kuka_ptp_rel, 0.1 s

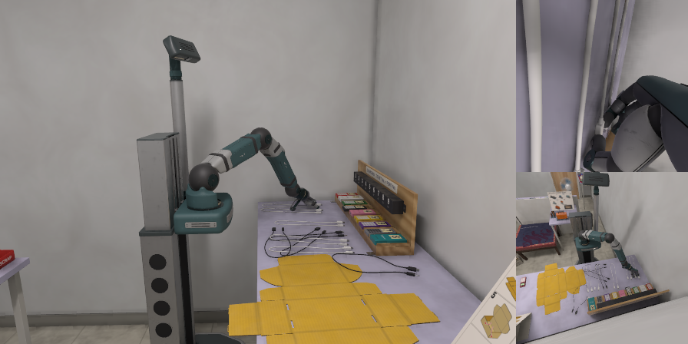R joints -48 63 83 -28 -66, 576 532 3, 81 7 -59, -8 100 0, 5, tips 17 32 107, 18 61 108, 6 43 75. Torso joints 590. Base. Camera 285 -1303 580, -2 98 -20, 100 1 -3

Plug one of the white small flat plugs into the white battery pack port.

GRIP(1.5)
